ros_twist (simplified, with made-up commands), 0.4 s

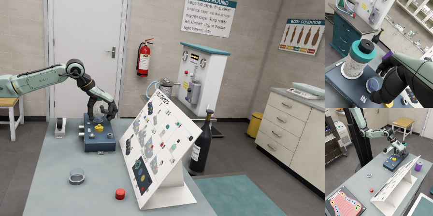R 525 374 80, 0 0 -100, 72 69 0, 60, tips 18 13 149, 31 92 150, 8 92 150, -13 48 79. Base. Camera 1038 -528 524, -23 92 -33, 95 29 15

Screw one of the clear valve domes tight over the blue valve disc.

twist: {linear: {x: -0.022, y: -0.010, z: -0.002}, angular: {x: 0.00, y: 0.00, z: 0.00}}
gripper: {position: 0.054}
thumb: {thumb_x: -0.003, thumb_y: 0.011, thumb_z: 0.000}
index: {index_x: 0.000, index_y: 0.000, index_z: 0.000}
middle: {middle_x: 0.000, middle_y: 0.000, middle_z: 0.000}
ring: {ring_x: 0.000, ring_y: 0.000, ring_z: 0.000}
cmd_vel: {linear: {x: 0.000, y: 0.000}, angular: {z: 0.000}}
